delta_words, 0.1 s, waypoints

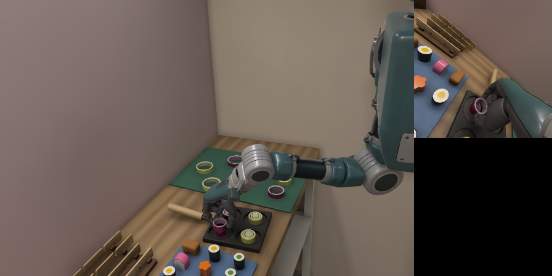R -20 613 743, -1 100 1, -89 -1 46, 21, tips 15 22 124, 15 73 125, 6 43 73, -10 40 65, -22 39 59. Base. Camera 660, -4 43 90, 100 9 0

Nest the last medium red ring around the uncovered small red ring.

R down 20 tipaway 0 close 2t500502500i500498500m500500499r500500499l500500500 B500499500
